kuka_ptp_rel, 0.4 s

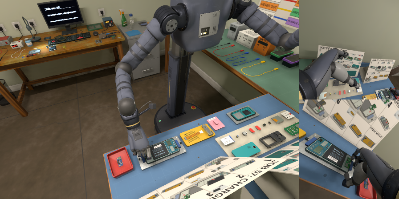R joints -12 47 21 94 57 -59 -10, 452 -527 32, 2 4 -100, 100 -5 1, 32, tips 16 14 107, 16 78 107, 7 43 74, -10 40 66, -22 39 60. L joints 56 28 -24 103 -119 76 -109, 607 80 398, 5 -83 -55, -99 -10 5, 96, tips 15 12 123, 21 -106 124, 4 -106 125, -13 -107 122, -28 -104 102. Torso joints 723. Base. Camera 793 -620 680, -68 26 -69, 40 91 -5

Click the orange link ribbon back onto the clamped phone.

R: PTP_REL {A1 -2.53, A2 -0.67, A3 0.61, A4 1.49, A5 -2.23, A6 1.07, A7 -0.07}
R: GRIP(29.4)
R: SET_thumb({thumb_x -0.1, thumb_y 1.2, thumb_z 0.1})
L: PTP_REL {A1 -0.04, A2 0.05, A3 0.05, A4 0.04, A5 0.04, A6 -0.01, A7 -0.01}
